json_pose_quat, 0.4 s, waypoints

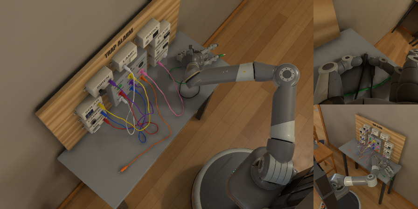R 728 -227 13, 53 -65 -54, -69 -70 17, 17, tips 0 -22 158, 30 121 161, 0 18 160, -30 128 154. Base. Camera 234 574 1490, 26 -28 -92, -70 -71 3
{"arm": {"position": [0.728, -0.227, 0.013], "rotation": [0.248, 0.826, -0.297, 0.410], "gripper": 0.017, "thumb": [0.000, -0.022, 0.158], "index": [0.030, 0.121, 0.161], "middle": [0.000, 0.018, 0.160], "ring": [-0.030, 0.128, 0.154]}, "base": [0.000, 0.000, 0.000]}

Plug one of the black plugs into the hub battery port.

{"arm": {"position": [0.729, -0.227, 0.011], "rotation": [0.238, 0.825, -0.300, 0.415], "gripper": 0.010, "thumb": [0.000, -0.017, 0.158], "index": [0.030, 0.125, 0.156], "middle": [0.000, 0.015, 0.160], "ring": [-0.030, 0.124, 0.158]}}
